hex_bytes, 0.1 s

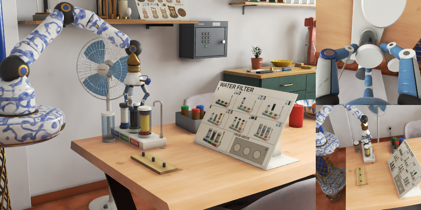R -107 356 1732, 0 100 0, -96 0 -26, 53, tips 0 -33 146, 31 18 146, -30 18 146. Base. Camera 519, 0 20 98, 100 0 0

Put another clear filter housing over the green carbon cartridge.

8078048088168057DC9D98007ED8038008008007FC811803800800800
